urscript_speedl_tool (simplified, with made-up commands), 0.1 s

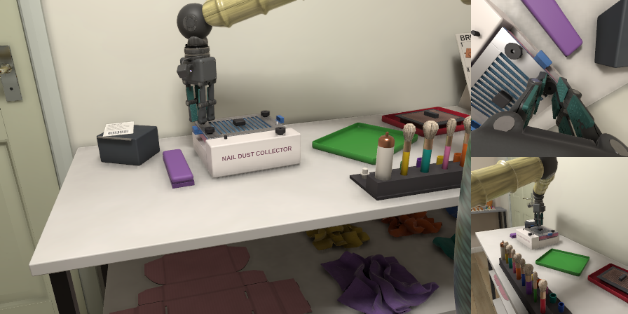R -101 278 1022, 0 100 -1, -74 0 67, 22. Base. Camera 387, -2 37 93, 100 4 0

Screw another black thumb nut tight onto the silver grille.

speedl(in_tool([0.000, 0.000, 0.000, -0.03, -0.01, 1.91]), a=5)
rq_move(213)
set_base([0.000, 0.000, 0.00])
